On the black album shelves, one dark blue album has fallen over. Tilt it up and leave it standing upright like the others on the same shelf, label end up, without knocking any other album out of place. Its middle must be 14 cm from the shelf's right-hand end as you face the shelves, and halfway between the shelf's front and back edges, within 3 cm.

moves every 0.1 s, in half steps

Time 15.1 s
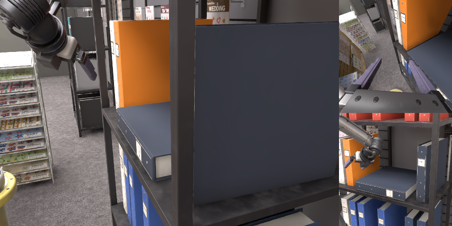C518 R446527424500555583596524484080e386455387

hold
R497506500497494500500
R495514496493484498500
R491524494488470497500
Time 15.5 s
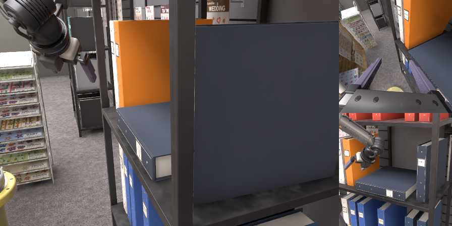C518 R445528424495557582597523489080e388455386

R488532491481458495500
R487536490478452494500
R488538487478452494500
R489536488480452493500
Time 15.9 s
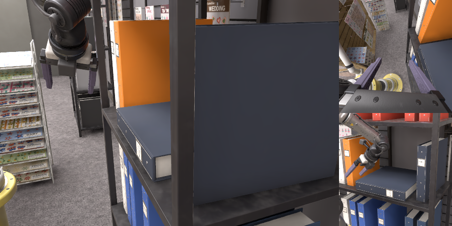C518 R443536421472570566596520519080e398454384

R492532489480450493500
R493530488480450493500
R495530486480452493500
R496528488481452492500
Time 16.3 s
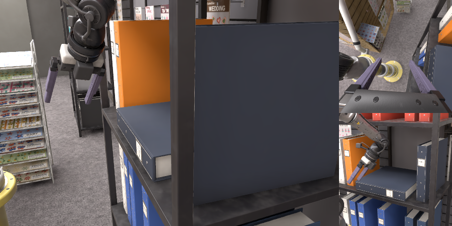C518 R441544418455581537581521554080e407455386

R499526488481450492500
R500524487481450495500
R503524488481450495500
R504522489482450493500
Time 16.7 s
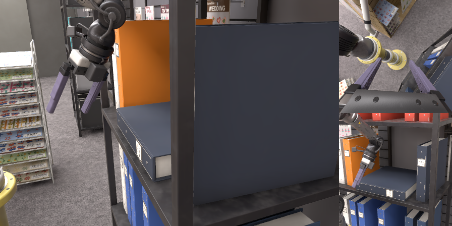C518 R441549416450586510560526575080e414456390

R504520489482450493500
R507518490482450493500
R510518490482450493500
R511516492484450495500
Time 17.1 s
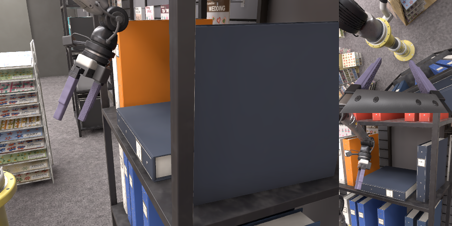C518 R443553414457588479529536589080e417458396

R511514492482450496500
R514514492482450496500
R515514493482450496500
R515512493482450496500
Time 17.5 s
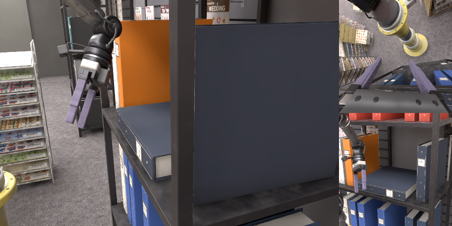C518 R446556412473584453496547588080e418460404

R516510495482450499500
R519510495482452499500
R519510495482450499500
R520508497482450499500
